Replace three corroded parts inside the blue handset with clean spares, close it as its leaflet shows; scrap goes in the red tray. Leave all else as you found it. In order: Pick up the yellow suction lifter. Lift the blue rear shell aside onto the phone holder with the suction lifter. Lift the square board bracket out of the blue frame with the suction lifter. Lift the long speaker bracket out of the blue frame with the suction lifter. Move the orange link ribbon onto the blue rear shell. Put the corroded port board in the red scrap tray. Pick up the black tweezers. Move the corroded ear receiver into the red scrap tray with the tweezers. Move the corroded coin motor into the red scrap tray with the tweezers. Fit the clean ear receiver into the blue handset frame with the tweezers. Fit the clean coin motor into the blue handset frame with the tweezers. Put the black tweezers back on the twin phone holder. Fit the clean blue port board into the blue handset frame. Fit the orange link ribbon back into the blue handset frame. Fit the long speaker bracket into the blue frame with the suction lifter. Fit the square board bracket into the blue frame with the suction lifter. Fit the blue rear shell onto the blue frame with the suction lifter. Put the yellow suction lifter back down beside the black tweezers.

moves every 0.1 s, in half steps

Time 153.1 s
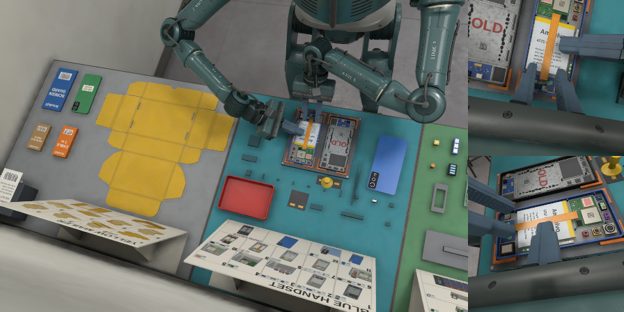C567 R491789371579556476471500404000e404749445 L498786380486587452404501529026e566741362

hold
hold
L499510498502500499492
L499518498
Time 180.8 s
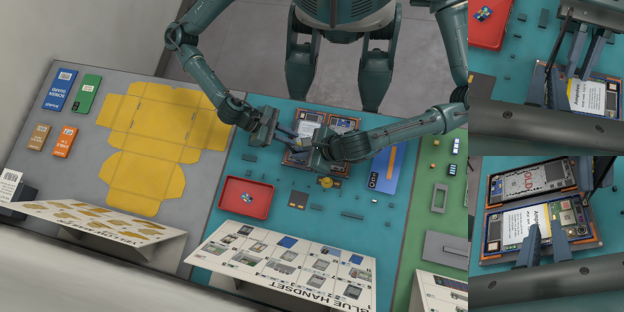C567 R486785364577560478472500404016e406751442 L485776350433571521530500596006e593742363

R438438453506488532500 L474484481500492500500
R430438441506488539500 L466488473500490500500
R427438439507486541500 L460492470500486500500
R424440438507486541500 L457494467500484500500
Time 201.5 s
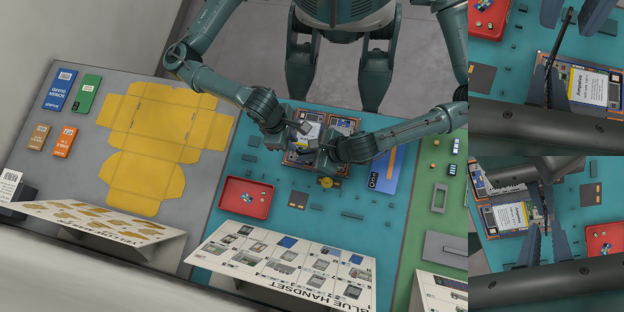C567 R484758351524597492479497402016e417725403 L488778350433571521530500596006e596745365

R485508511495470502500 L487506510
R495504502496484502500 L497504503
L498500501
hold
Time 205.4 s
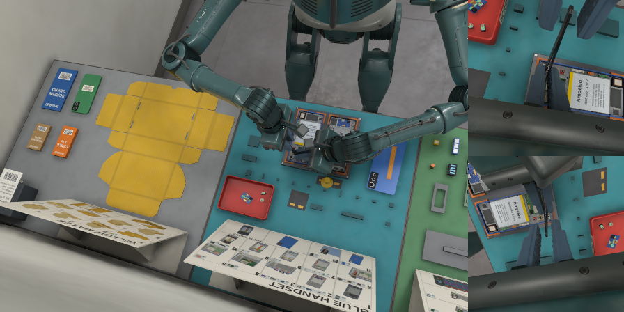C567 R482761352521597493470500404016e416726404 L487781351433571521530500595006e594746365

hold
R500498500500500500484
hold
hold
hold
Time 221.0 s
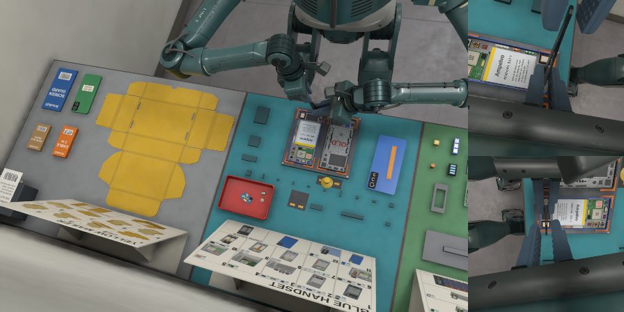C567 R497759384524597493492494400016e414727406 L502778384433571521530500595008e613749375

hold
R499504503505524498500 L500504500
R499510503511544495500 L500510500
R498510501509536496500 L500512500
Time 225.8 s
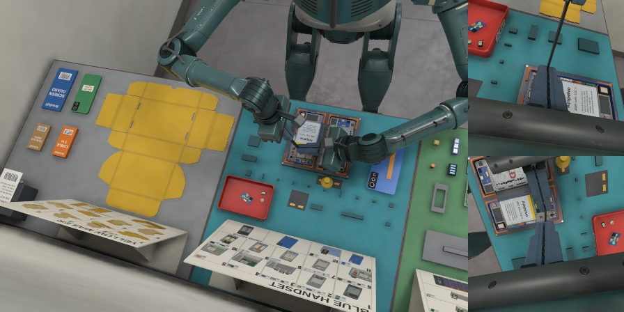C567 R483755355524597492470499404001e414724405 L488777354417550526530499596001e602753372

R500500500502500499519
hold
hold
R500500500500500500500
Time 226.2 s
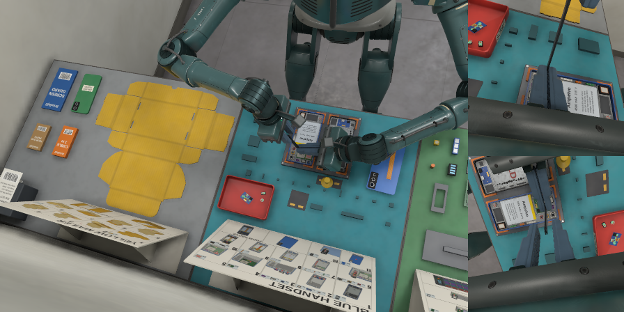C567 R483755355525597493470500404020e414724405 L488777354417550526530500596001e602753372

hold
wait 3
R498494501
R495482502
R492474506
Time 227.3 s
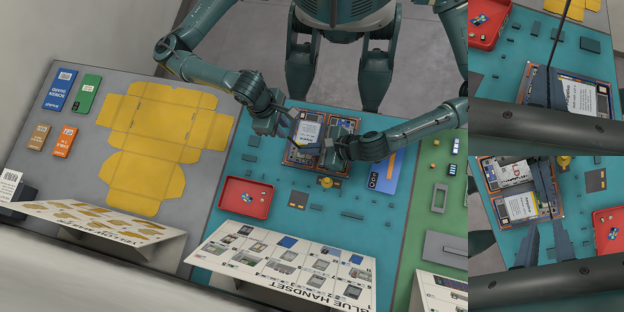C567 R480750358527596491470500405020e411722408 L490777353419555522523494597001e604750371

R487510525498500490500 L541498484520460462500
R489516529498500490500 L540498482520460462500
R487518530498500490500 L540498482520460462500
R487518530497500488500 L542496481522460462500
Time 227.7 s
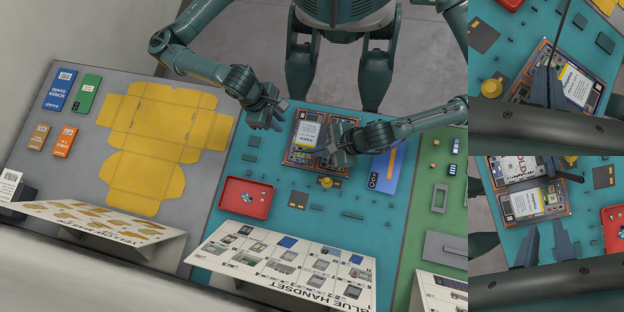C567 R478753363533594490470500404020e405725416 L499776349432573510491479597001e607742367

R486518528497500488500 L543498483522460462500
R487518530498500490500 L540498482520460462500
R487518530498500490500 L541498484520462461500
R487518530497500488500 L540498482520462461500
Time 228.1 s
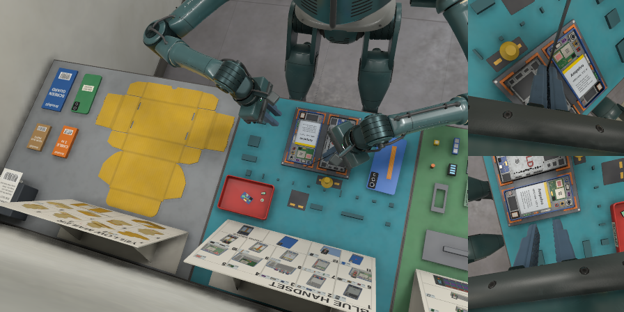C567 R475757370541591487470500405020e400728426 L508776346453588505458472586001e605736363

R487518530497500488500 L540498482520460462500e477464477
R486518528498500490500 L541498484520460462500e476468480
R486518528498500490500 L543498483520460462500
R487518530498498490500 L541498484520462462500
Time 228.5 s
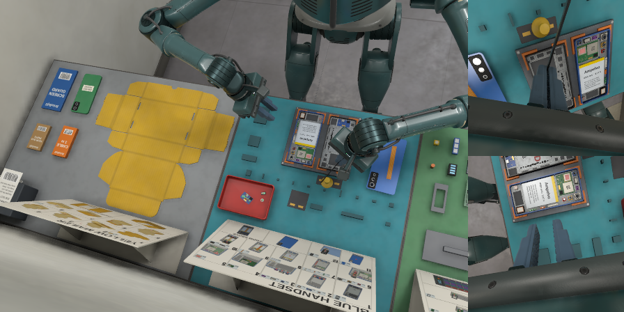C567 R472761376548587485470500405020e396728438 L516775342477597509428477566001e600730359

R487518530498500490500 L540498482520462462500
R487518530495500489500 L540498482520462462500
R487518530495500489500 L541500484520460462500
R487518530498500490500 L535514489517466469500
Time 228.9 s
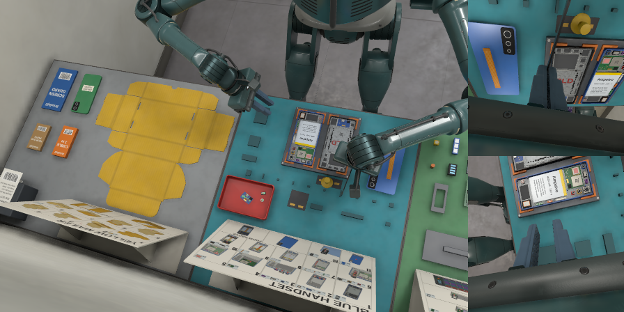C567 R470764382554582483471500404020e393726450 L525775338500598520409492540001e594726357

R487518530498500490500 L524544496512478477500
R487520530498500490500 L513566501505488487500
R486520528497500488500 L506566504
R487518530497500488500 L502556505500498500500
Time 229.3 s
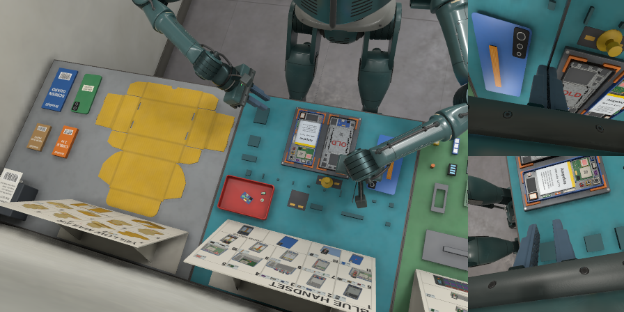C567 R467768388560578482471500404020e391722460 L528786338508596525404501530001e591730357

R487518530498500490500 L502546504
R487518530498500490500 L499538503
R487518530498500490500 L501530502
R488514523497500493500 L501518502
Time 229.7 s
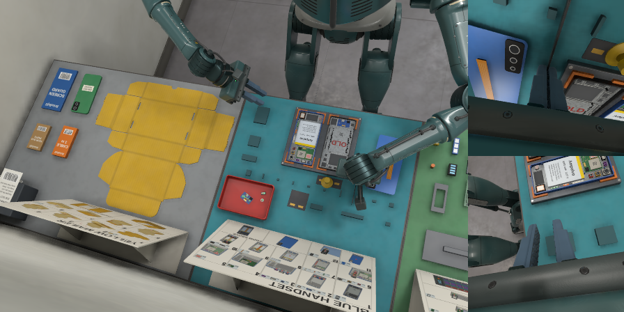C567 R465772394566572480471501404020e391716468 L529794339508596526404500529001e591734359

R494508511 L500508500
hold
hold
hold
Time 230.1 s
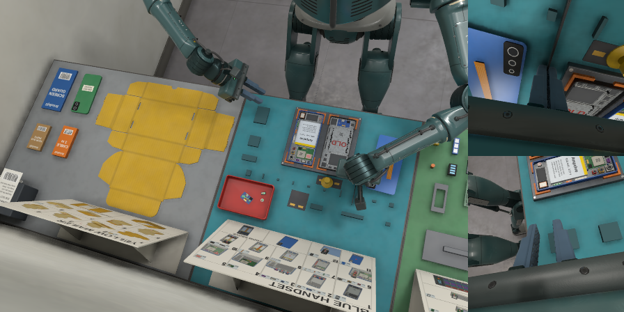C567 R464773396567571479471500404020e391714470 L529795339508596525404500529001e591735359

R521504488501500497480 L500502500500500500519
R543508479499498494500
R556510473499498494500
R554510474498500495500
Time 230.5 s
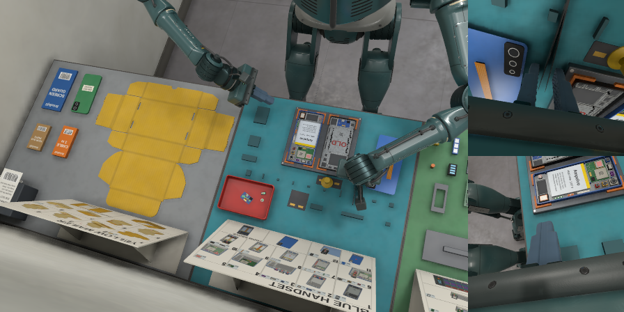C567 R472775391570569480472501404000e392721464 L529795339508596525404500529020e591735359

R554510474498500495500e508544455 L498490501
R552510475498500495500 L500474500e504482494
R552512475498500495500 L499438494
R552512475498500495500 L499408492
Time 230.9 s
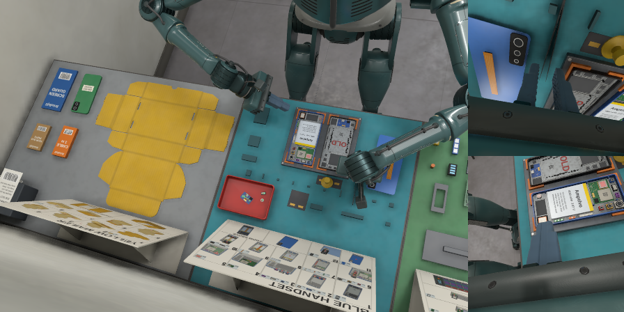C567 R483777386573566479472500404000e394731455 L528786338508596525404500529020e591731358

R554510474498500495500 L495410502488502503500
R554510474499500494500 L494438520476502506500
R554510474 L489472540461500511500
R552510475498500496500 L486496552449500514500
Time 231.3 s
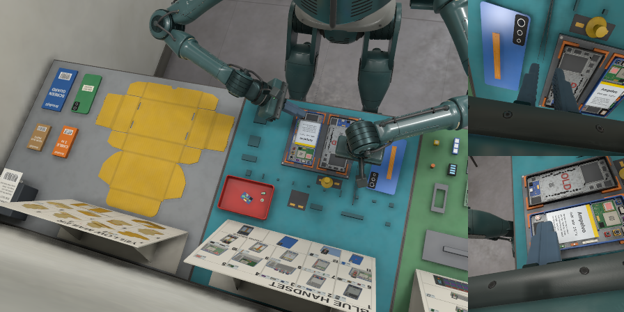C567 R494779380575563479472501404000e399740446 L527775343503600504404501530020e597726357

R552510475498500495500 L485510559444500516500
R552512475498500495500 L486512561445500518500
R552512475498500495500 L485512564446500517500
R550514475498500495500 L486514567448500517500e492526506
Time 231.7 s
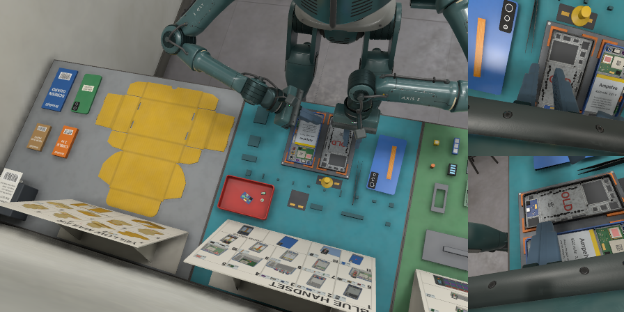C567 R505782375577559478472500404000e405748437 L524778356491593465404501529020e603730360

R547516479 L488520571456500513500
R542518481499500498500 L492528576467500510500
R537520486499500498500 L496536585481500506500
R533522490 L500540588489500505500
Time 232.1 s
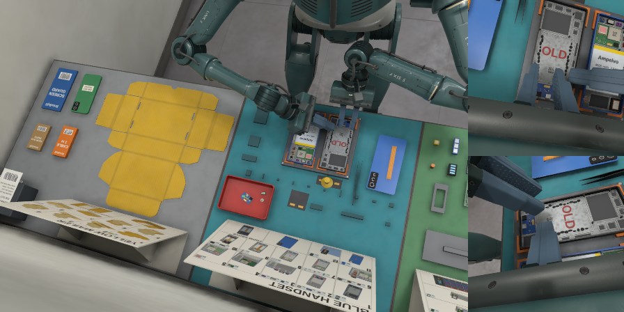C567 R514786371578558478472501404000e412754431 L523784373484583447404501529020e597740362

R521516493 L500528559
L501512522
hold
hold
hold
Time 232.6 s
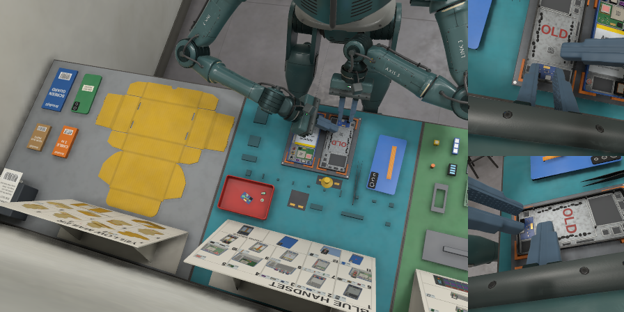C567 R516787371578558478472500404000e414756430 L523787378484582446404501529020e593745364

hold
R500504500 L501504497500500500507
R500508500500502500500 L501510497e504496498
R500512500 L502514499500502500500
R500512500 L500514500
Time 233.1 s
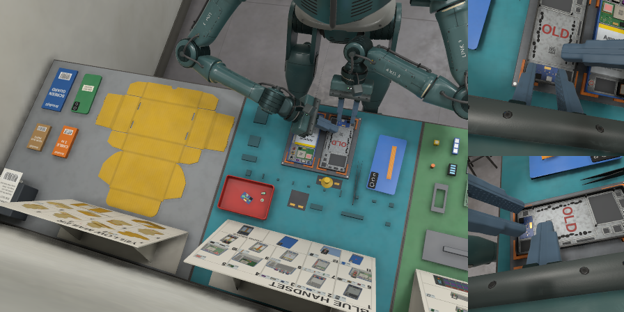C567 R516788371578558477471500404000e414756431 L523788377484582446404500529027e594745364

R500512500 L500514500
R501510502 L500512500
L500508500
R500506500
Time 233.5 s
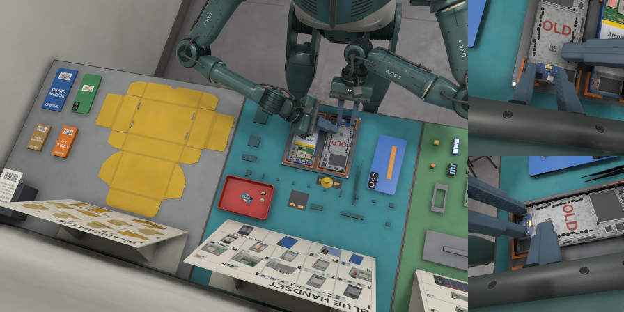C567 R516790371578557477471500404000e414757431 L523791377483582446405500530027e594745365

hold
hold
R498506501 L500500500500500500473
hold
hold
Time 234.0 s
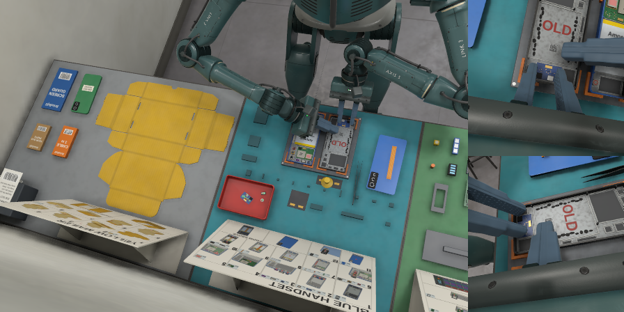C567 R516790371579557477471500404000e415757431 L523791377484582446405501530024e594745365

hold
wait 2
L500494500
L500486500
L500482500
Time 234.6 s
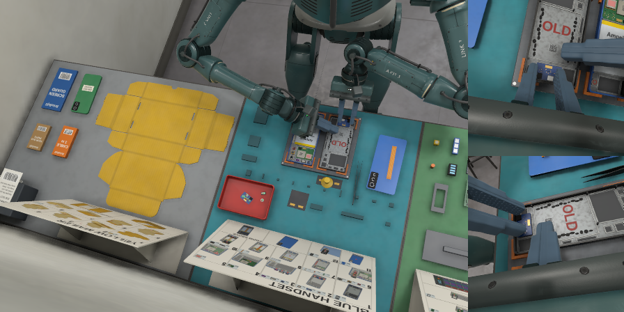C567 R516790371579557477471500404000e415757431 L523790378484582446405501530024e594745364

L499484498
L499490498
hold
hold
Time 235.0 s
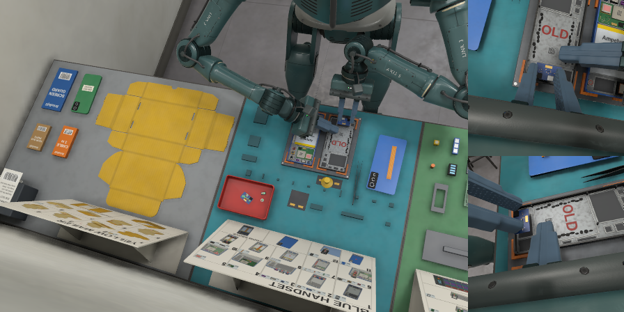C567 R516790371579557477471500404000e415757431 L523787377484582446405501530024e594745364

hold
R479486503501498502500 L479494507
R454470505501492502500 L456488513e440508494
R425468505500482500500 L432490519e413514497
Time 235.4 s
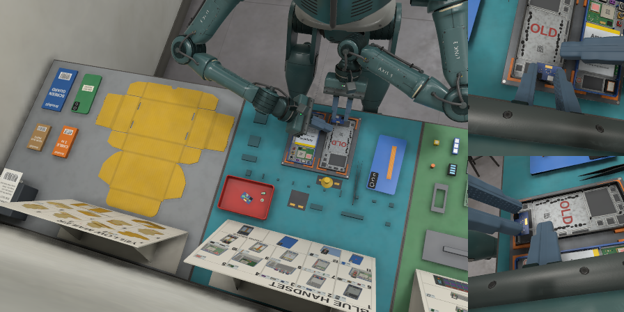C567 R510786371579558480475500403000e411754432 L517786379484582446405501530024e588746364

R408482506500474500500 L420498522e404518506
R408492504500470500500 L421504524e409520512
R423496504500474500500 L435506520e428514515
R446498502500482500500 L456514515
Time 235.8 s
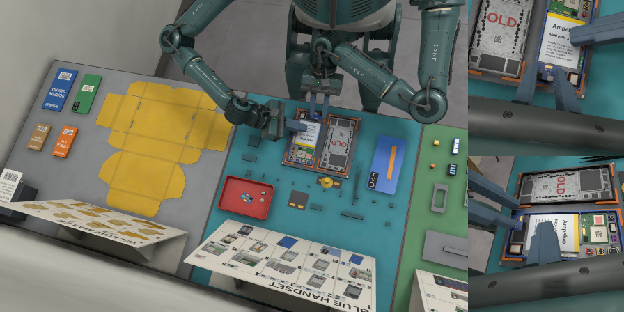C567 R492784373582558495494500400000e404747436 L502787384484582445404501529024e570749365

R472498501500490500500 L477518508
R489500500 L491512504
R496502502500498500500
L500500500
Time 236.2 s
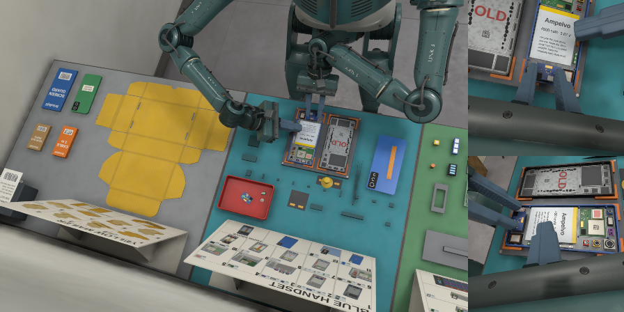C567 R490784373582557498497500400000e404746437 L500789385484582446405501530024e567750367

R500500500
hold
L500506500
L500510500
L500510500
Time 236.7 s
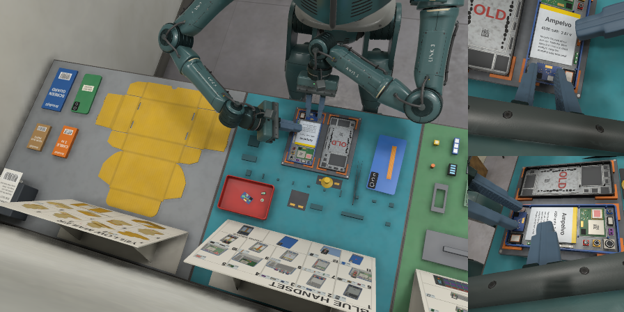C567 R490784373582557498497500400000e404746437 L501790384484582446405501530024e568751367

L500508500
L500508500
L500510500
L500512500
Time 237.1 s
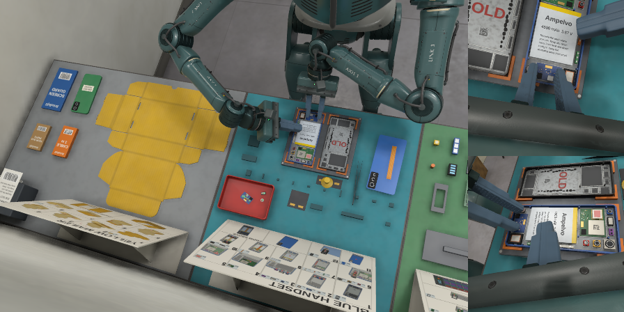C567 R490784373582558498497500400000e404746437 L500791384483582445405500530024e568751367

hold
hold
L500504500502500499510
L500500500502500499503
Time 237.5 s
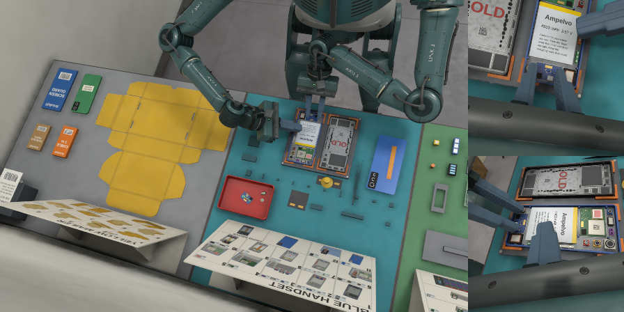C567 R490784373582557498497500400000e404746437 L500791385483582445405500530028e568751367

L502500499
L500498500
L500492500
L505484498
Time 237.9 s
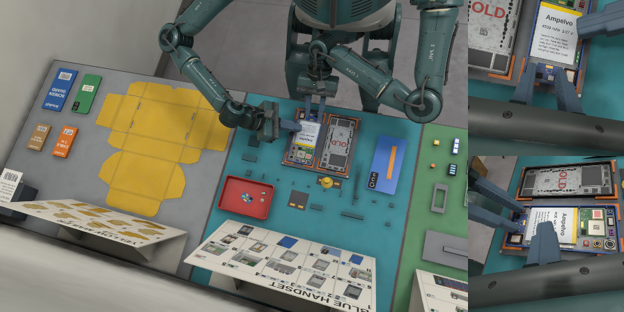C567 R490784373582557498497500400000e404746437 L501790384484582446405501530027e568751367

L527474488
L556472473e558474478
L576478460502500499500e588464476
L586484453504500498500e610462482
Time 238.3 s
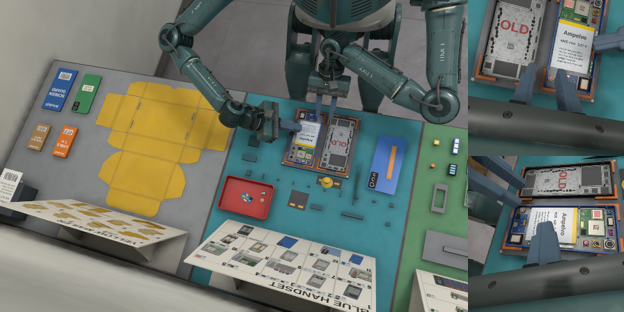C567 R490784373582557498497500400000e404746437 L510785380483583446405500530027e579747363

L593490448505500498500e628458493
L596494446e637452507
L599496443504500498500e641444522
L601498442505500498500e642440538
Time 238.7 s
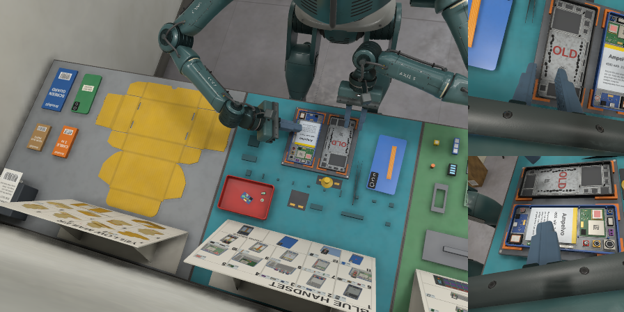C567 R490784373582557498497500400000e404746437 L530784368484585449405500530027e607737364

L599498443505500498500e633438552
L597500443505500498500
L587512450
L571524457502498499500
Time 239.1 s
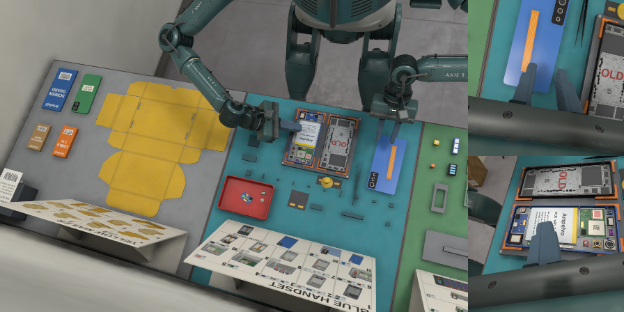C567 R490784373582557498497500400000e404746437 L550784357485587452405500530027e632725377

L542522477
L514508492502500499500
L502500499
hold
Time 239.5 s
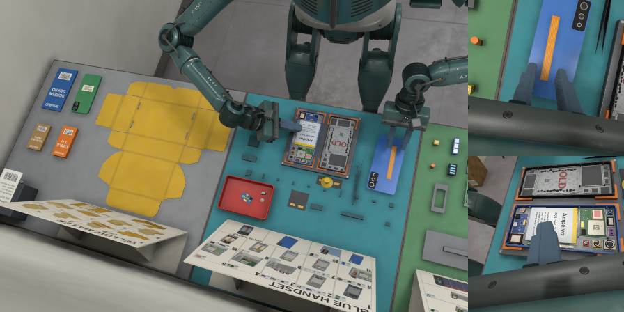C567 R490784373582557498497500400000e404746437 L555787354486587453405500530027e636723381

L500502500500500500492
L498514501
L496526502500498500500
L496528502
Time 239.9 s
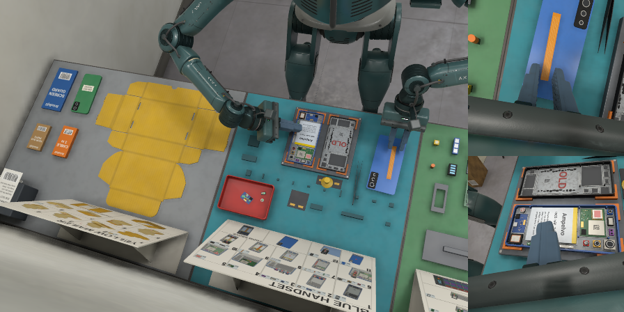C567 R490784373582558498497500400000e404746437 L555789354486587453404500530019e636725381

L498522501
L500512500
hold
hold
L500500500500500500492
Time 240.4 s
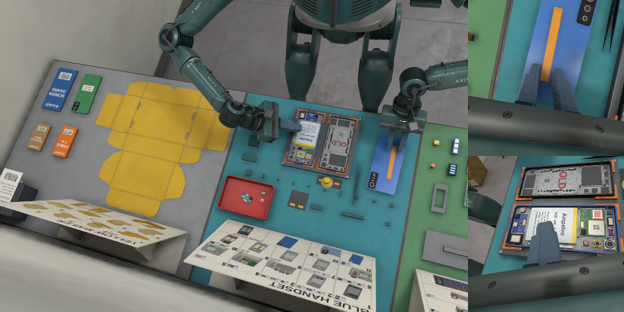C567 R490784373582557498497500400000e404746437 L554792354486587453404500529019e635726381

hold
hold
L500500500500500500495
hold
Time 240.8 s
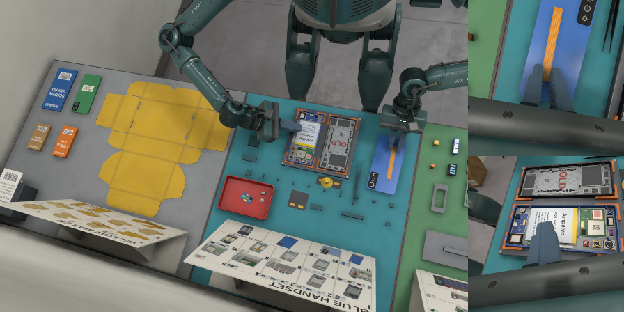C567 R490784373582557498497500400000e404746437 L554792354486587453404500529011e635726381

hold
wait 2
L500492500
L498482501
L487470506
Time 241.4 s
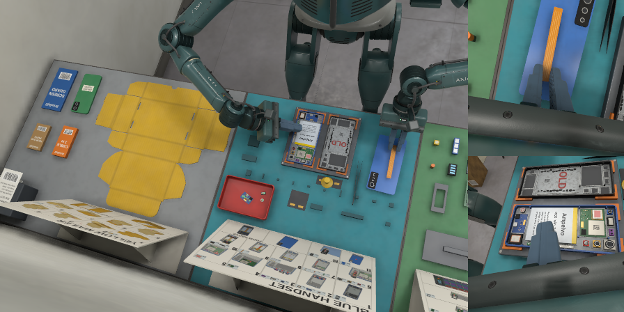C567 R490784373582557498497500400000e404746437 L554790354486587453404500529011e635726381

L473462512e477492473
L449470523
L428486534
L412498544
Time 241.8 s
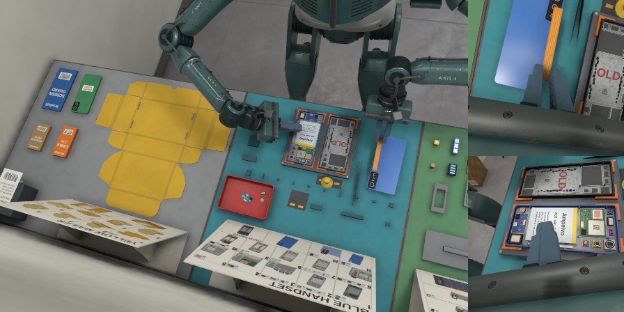C567 R490784373582558498497500400000e404746437 L542785360486587453404500529011e626728373

L405502547
L403504548e376548452
L400504547e372544463
L401504548500502500500e369538477
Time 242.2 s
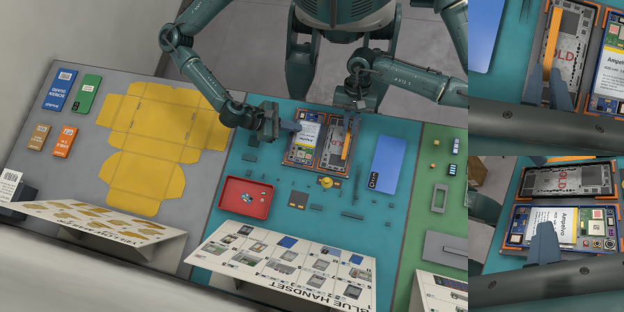C567 R490784373582558498497500400000e404746437 L522786370486587453404501529011e600738363

L405506547e376536492
L410506544e386530500
L418508537e401524509
L428512530e420520512
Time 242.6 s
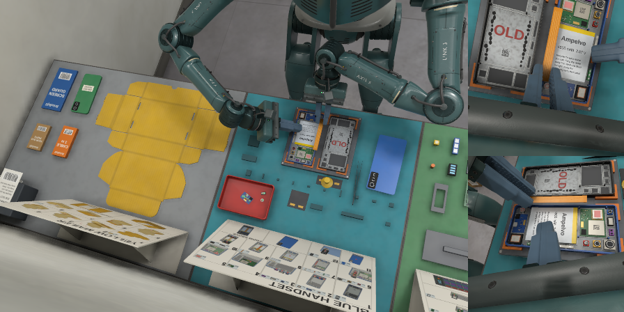C567 R490784373582558498497500400000e404746437 L504787378486587453405501530011e576745362

L444516521e440514513
L468510512
hold
hold
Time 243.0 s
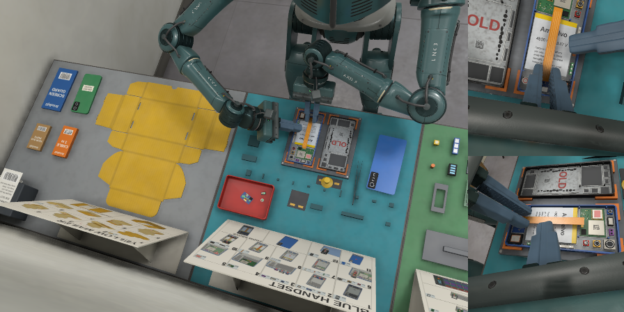C567 R490784373582558498497500400000e404746437 L498789380486587453405501530011e568746364

L500500500
R502502499
R510506493 L500506500500500496500
R520512487 L501510497501498493500
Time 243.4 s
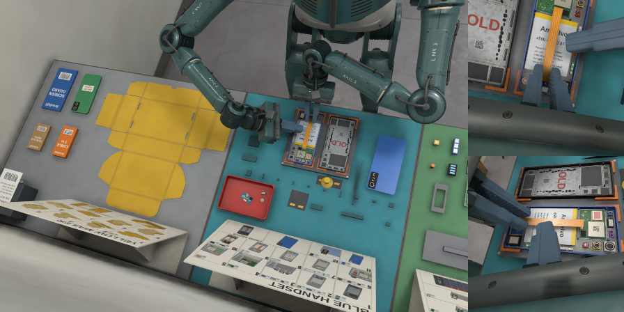C567 R491785372582557498497500400000e404746436 L498789380487587453405502530011e568747364

R523514483 L499510498
R521514484 L500506500501500497500
R516512491 L500504500
R510510498
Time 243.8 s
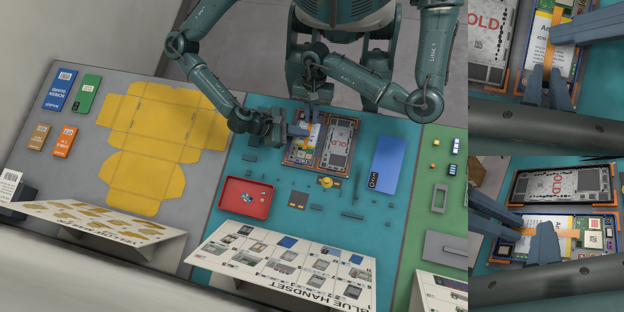C567 R495787369582557498497500400000e408749432 L498791380489588453405504530011e567747365

R507510501 L500502500
R506510504
hold
hold
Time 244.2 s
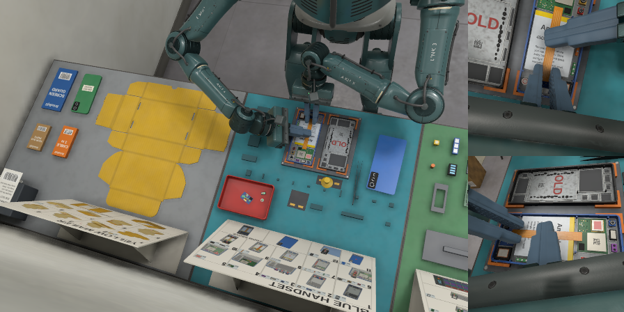C567 R496788370582557497497500400000e408750432 L498791380489588453405504530011e567747365

R498506501
hold
L500502500500500500510
L500502500500500500509
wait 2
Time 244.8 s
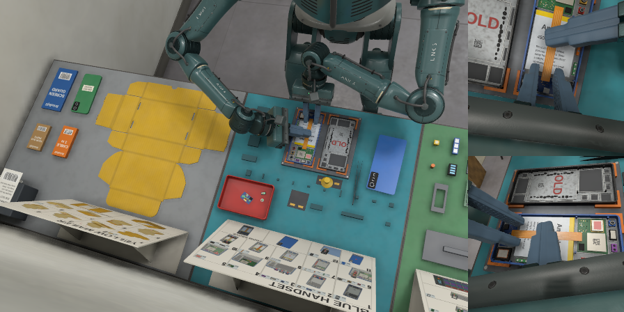C567 R496788370582557497497500400000e408750432 L498791380489588453405504530020e567747365

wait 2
L500498500
L500492500
L503482497
L518472487
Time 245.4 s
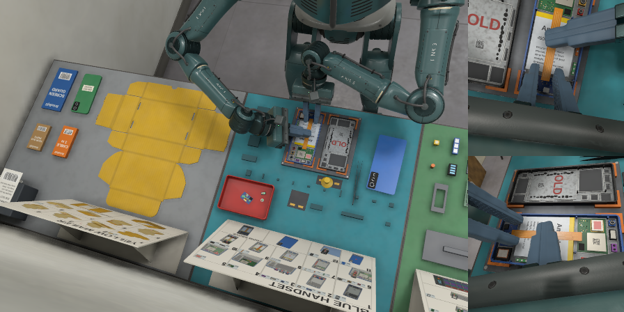C567 R496788370582557497497500400000e408750432 L498789380489588453405504530020e567747364

R498504501 L534468474e535464476
R498496501 L538472457e544446467
R496488502501504502500 L529478443e550452474
R488488503500520500500 L519486426499500503500e556464484
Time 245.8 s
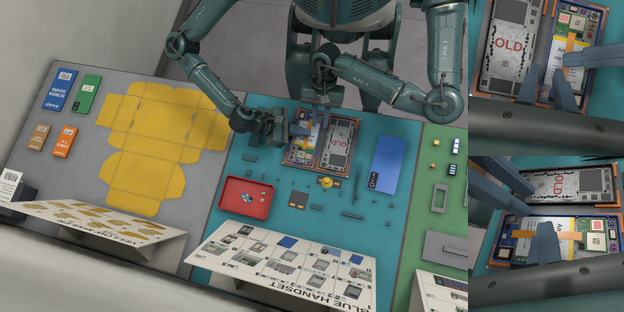C567 R496787370582557497496500400000e408749433 L505784372489588453405504530020e576738359

R476496506500536500500 L513492416e554472489
R475506507500538500500 L509496408e549474491
R481510506500528500500 L508496409499500503500e542482497
R489518505500514500500 L507498407e536492502
